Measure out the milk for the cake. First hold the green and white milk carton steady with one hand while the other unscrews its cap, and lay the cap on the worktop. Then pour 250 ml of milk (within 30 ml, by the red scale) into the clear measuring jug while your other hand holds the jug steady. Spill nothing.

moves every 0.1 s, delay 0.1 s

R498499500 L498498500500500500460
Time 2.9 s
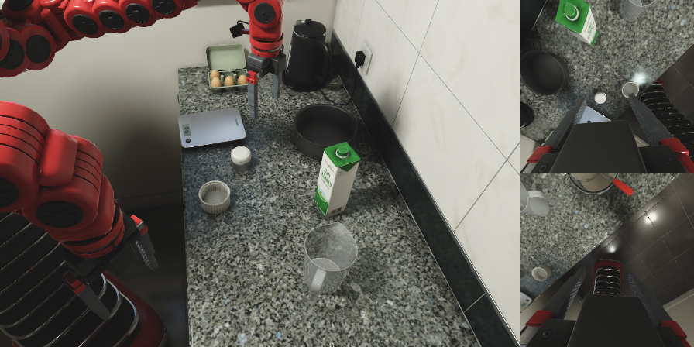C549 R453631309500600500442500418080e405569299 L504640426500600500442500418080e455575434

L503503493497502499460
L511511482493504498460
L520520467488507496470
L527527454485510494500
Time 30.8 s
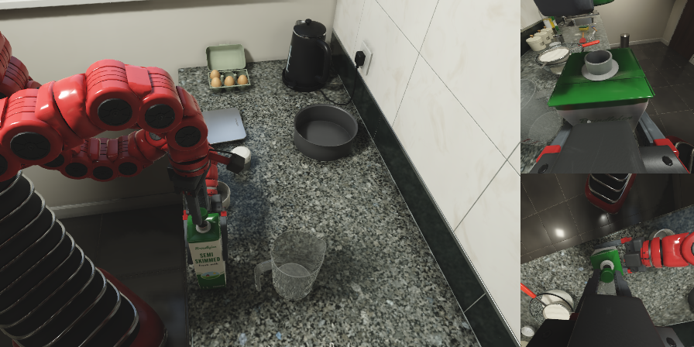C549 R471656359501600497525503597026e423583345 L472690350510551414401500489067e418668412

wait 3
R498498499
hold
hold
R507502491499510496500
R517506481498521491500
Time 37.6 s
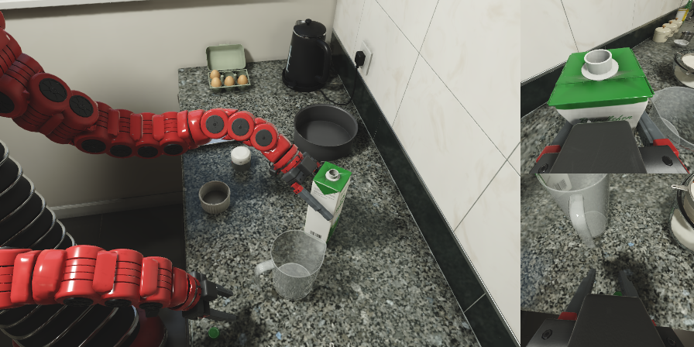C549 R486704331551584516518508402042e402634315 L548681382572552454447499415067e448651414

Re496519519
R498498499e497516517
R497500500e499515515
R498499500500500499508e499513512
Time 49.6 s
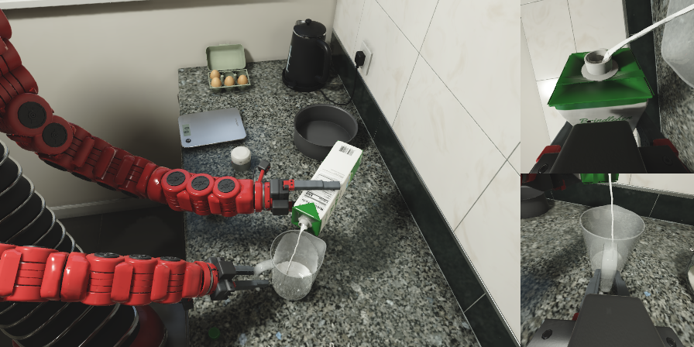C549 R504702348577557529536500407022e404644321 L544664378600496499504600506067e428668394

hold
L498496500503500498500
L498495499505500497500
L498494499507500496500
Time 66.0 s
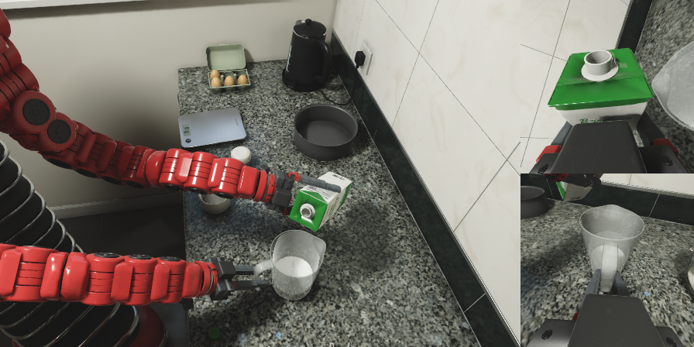C549 R504702347577557529536500407022e404645321 L543669375596528492472585455067e431662397

hold
hold
hold
hold
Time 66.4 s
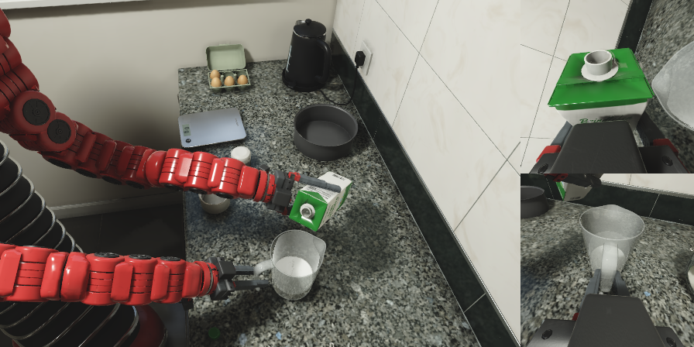C549 R504702347577557530536500407022e404645321 L543669375596528492472585455067e431662397

hold
hold
hold
hold
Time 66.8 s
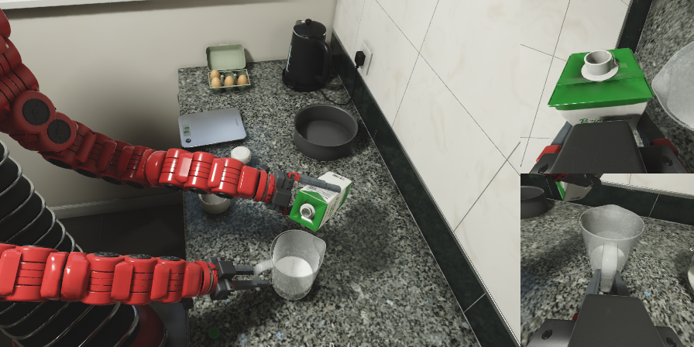C549 R504702347576557530536500407022e404645321 L543669376596528492472585455067e431662397

hold
hold
hold
hold
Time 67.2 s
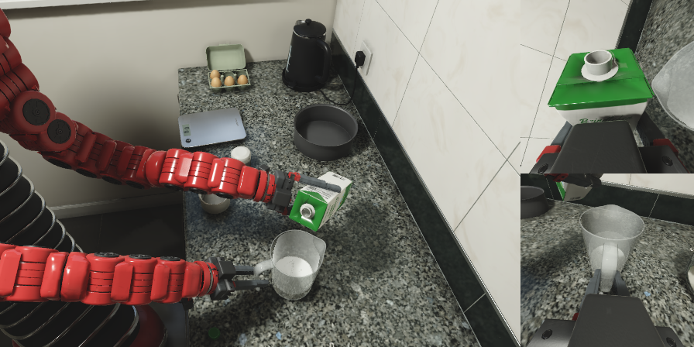C549 R504702347577557530536500407022e404645321 L543669375596528492472585455067e431662397

hold
hold
hold
hold
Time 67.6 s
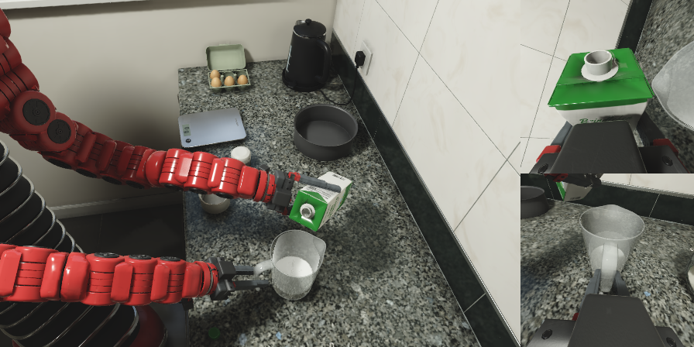C549 R504702347577557529536500407022e404645321 L543669375596527492472585455067e431662397

hold
hold
hold
hold
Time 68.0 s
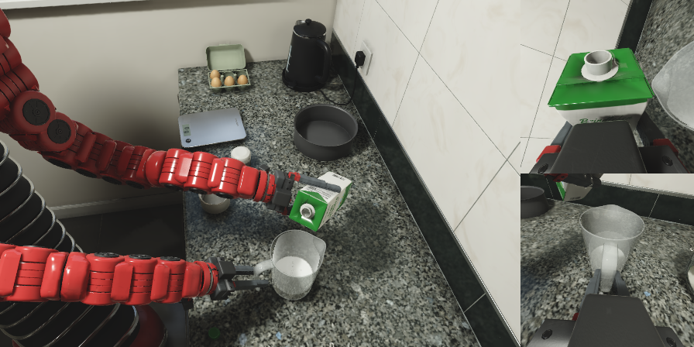C549 R504702347576557530536500407022e404645321 L543669375596528492472585455067e431662397

hold
hold
hold
hold
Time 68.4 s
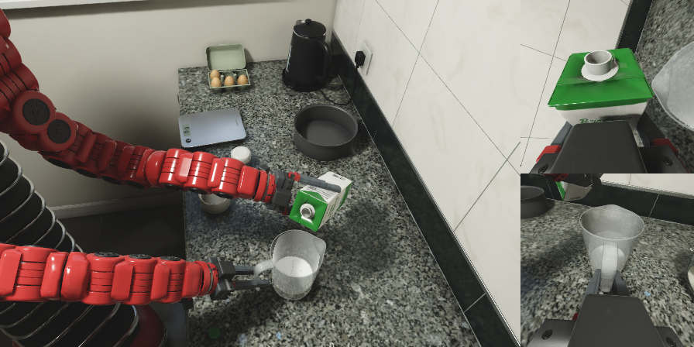C549 R504702347576557530536500407022e404645321 L543669375596528492472585455067e431662397

hold
hold
hold
hold
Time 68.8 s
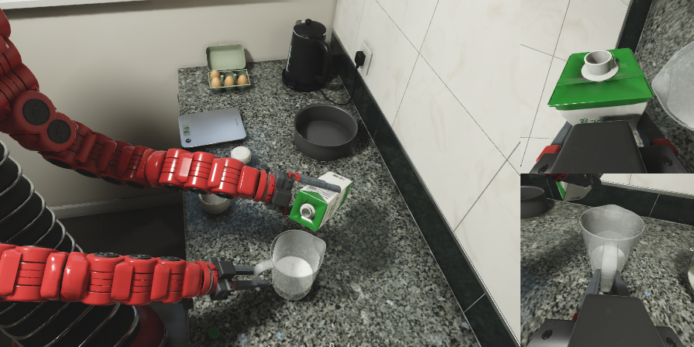C549 R504702347576557530536500407022e404645321 L543669375596528492472585455067e431662397

hold
hold
hold
hold
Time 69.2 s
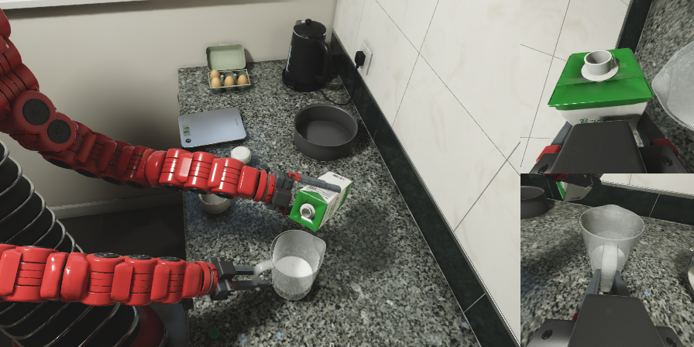C549 R504702348577557529536500407022e404645322 L543669375596528492472585455067e431662397

hold
hold
hold
hold
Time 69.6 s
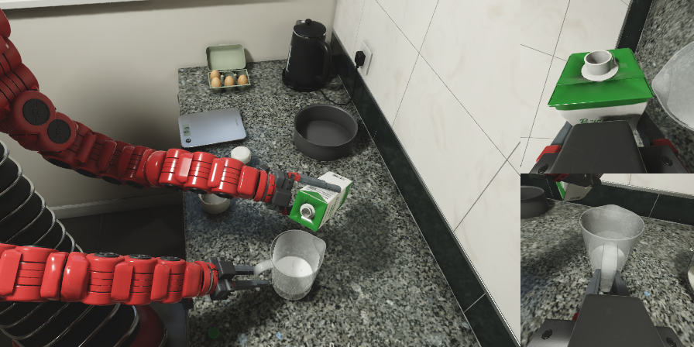C549 R504702347576557530536500407022e404645321 L543669375596528492472585455067e431662397

hold
hold
hold
hold
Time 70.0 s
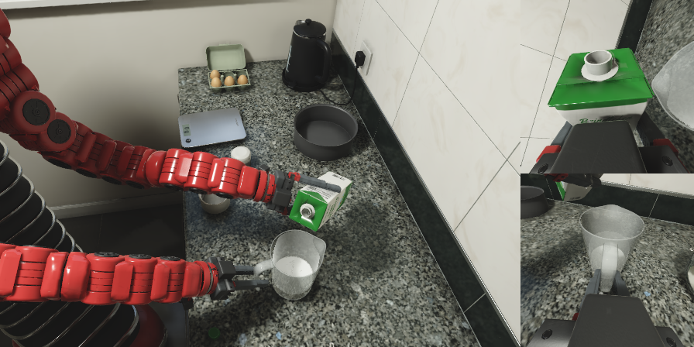C549 R504702347576557530536500407022e404645321 L543669375596528492472585455067e431662397

hold
hold
hold
hold
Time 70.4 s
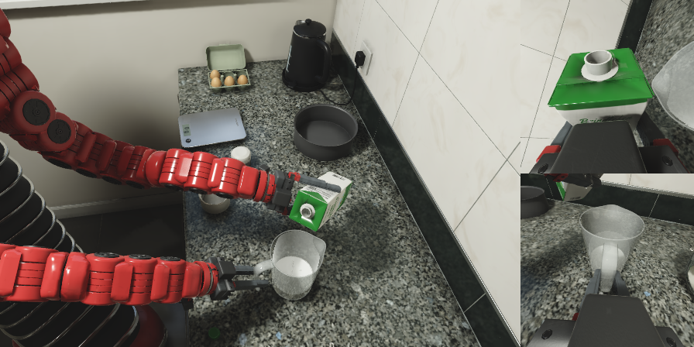C549 R504702347577557529536500407022e404645321 L543669375596528492472585455067e431662397

hold
hold
hold
hold
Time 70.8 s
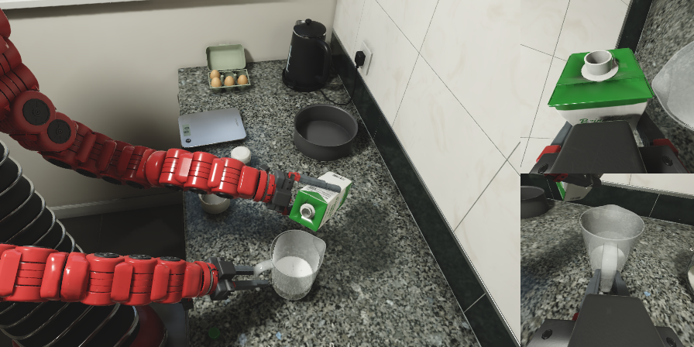C549 R504702347577557530536500407022e404645322 L543669375596528492472585455067e431662397

hold
hold
hold
hold
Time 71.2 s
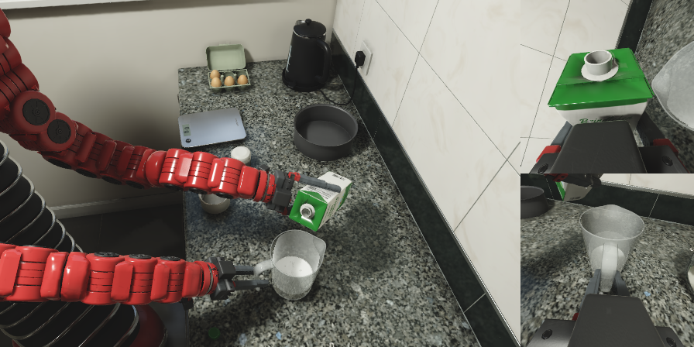C549 R504702347576557530536500407022e404645321 L543669375596528492472585455067e431662397

hold
hold
hold
hold
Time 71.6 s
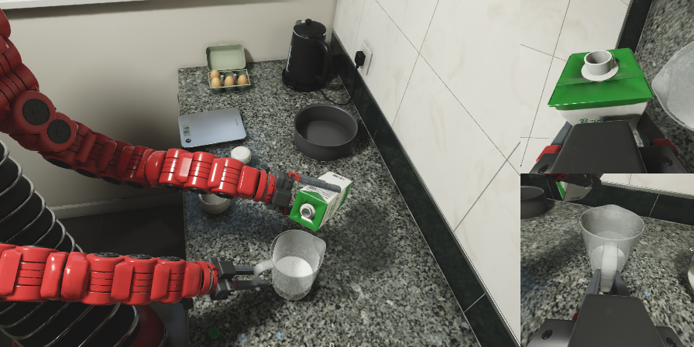C549 R504702347576557530536500407022e404645321 L543669375596528492472585455067e431662397

L498498498496500502500
L497499496491500506500
L496500495486500509500e508494497
R498497500500500500528 L496501496483500511500
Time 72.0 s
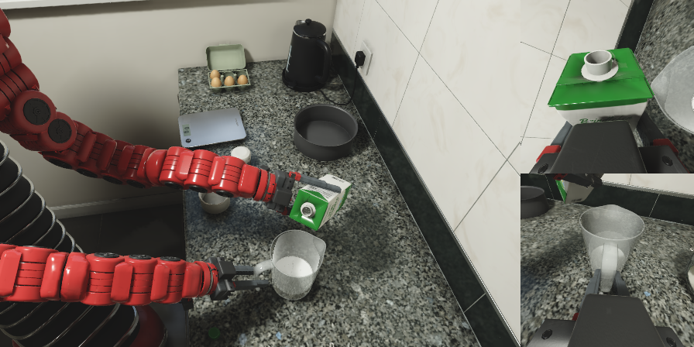C549 R504702348577557529536500407022e404645321 L542670375594532490467579448067e432661397

L498501498481500511500
L499502501480500512500
R497498500 L500503503480500512500
L501504505480500512500
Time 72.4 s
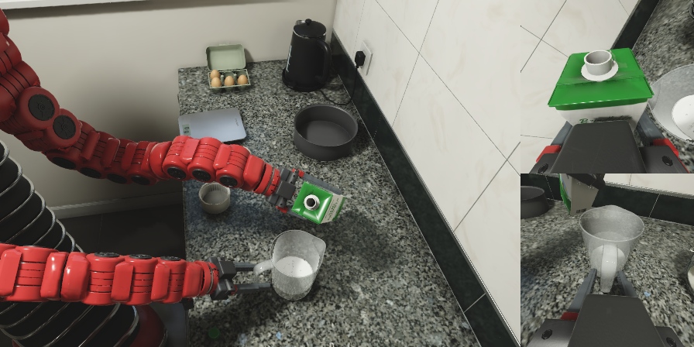C549 R504702347576557530536500407050e405644321 L542671374589541482458560432067e435658398

L502507506480500512500
R498498500 L502508507481500512500
L501505506487500508500
Re498507505 L500501503
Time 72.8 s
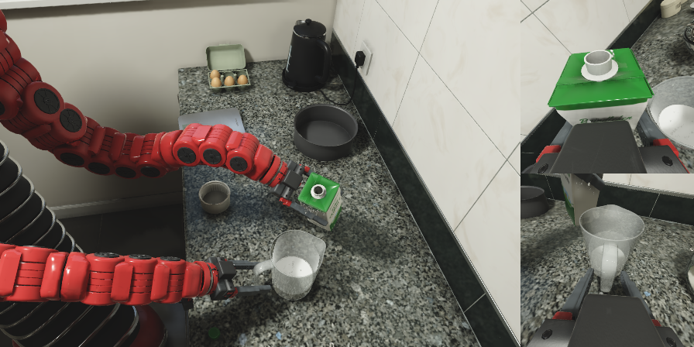C549 R504702347576557530536500407050e404645321 L544674377583548472451538421067e439656403

hold
Re495514510
R496496500 L499500501497500502500
R491492498 L501506505491500505500
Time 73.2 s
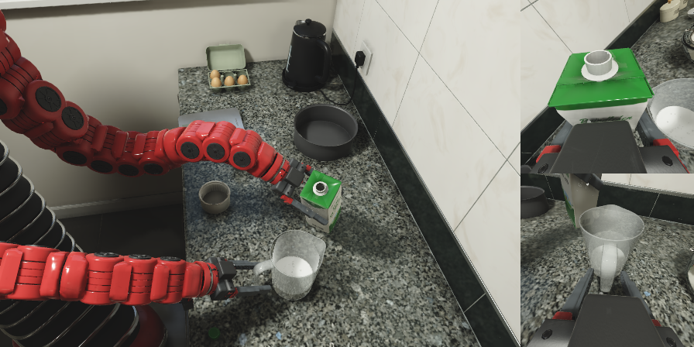C549 R504702347576557530536500407050e403649324 L544675377582549471451536421067e440656403

R484487496 L504511510486500509500
R475482493 L506514514482500512500
R468476490 L506512518482500512500
R463471487e468515517 L505509524483500511500
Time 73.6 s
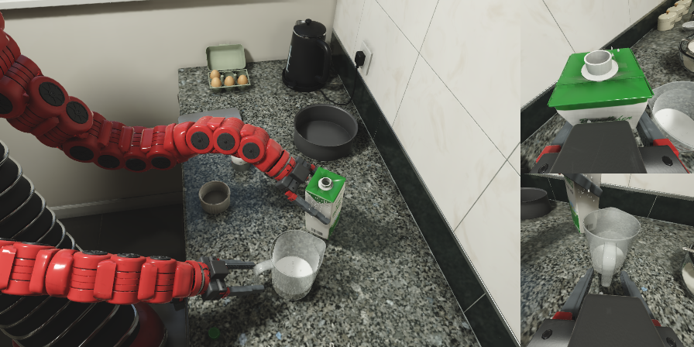C549 R497697345576558530536500407050e395654330 L546680380576552461447515416067e444654408

R459468486 L502504531487500508500
R458466489 L496504536
R460465493 L493503534497499502500
R465467495 L493501523
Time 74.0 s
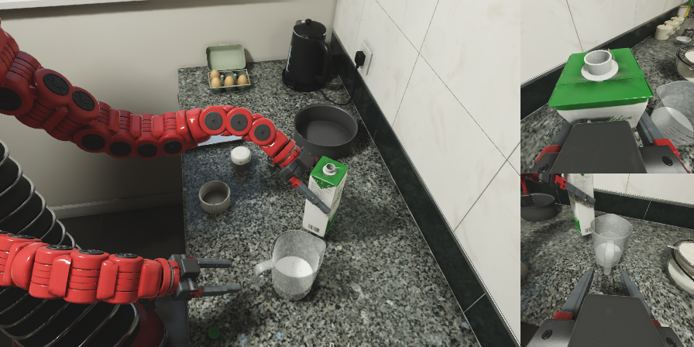C549 R484686341577557529536500407050e384657335 L547682390573552455447501415067e447652417

R472473497
R483483498
hold
hold
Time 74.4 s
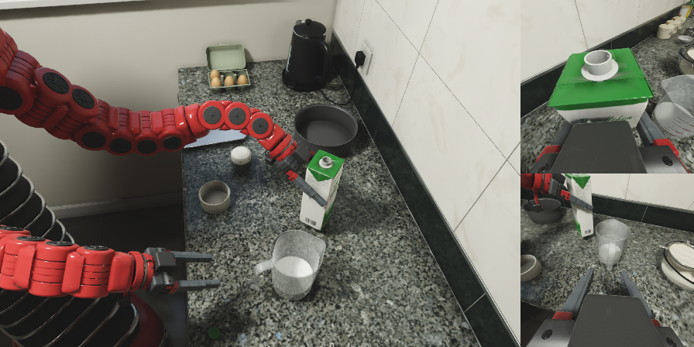C549 R477680340577557529536500407050e380656338 L546682393573552456447501415067e446652419

L498498500
hold
hold
hold
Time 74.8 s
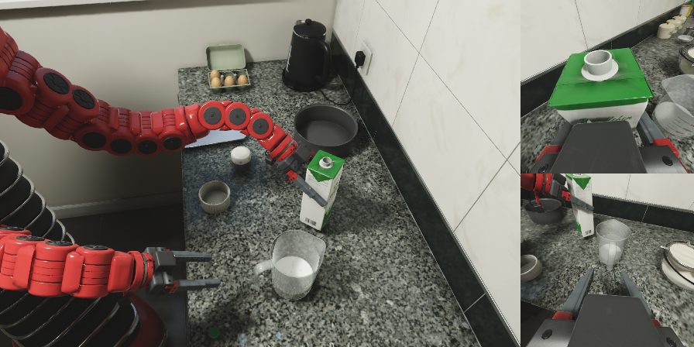C549 R477680341576557530536500407050e381656338 L546682393573552456447501415067e446653419

hold
R499499500
hold
R499499500
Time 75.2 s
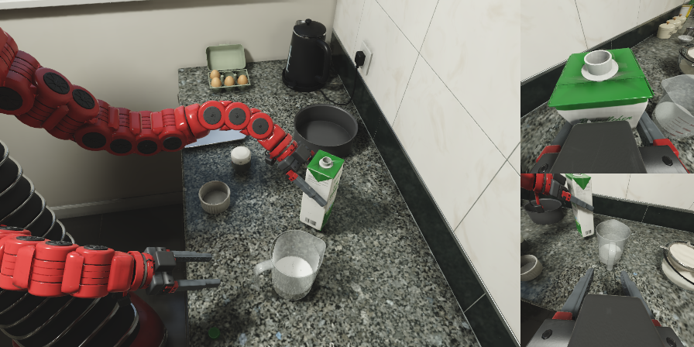C549 R477680341576557530536500407050e381656338 L546682393573552456447501415067e446653419

hold
hold
hold
hold
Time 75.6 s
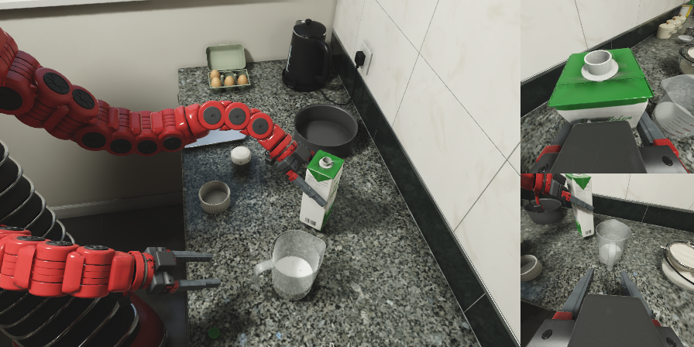C549 R477680341576557530536500407050e381656338 L546682393573552456447501415067e446653419

hold
hold
hold
hold
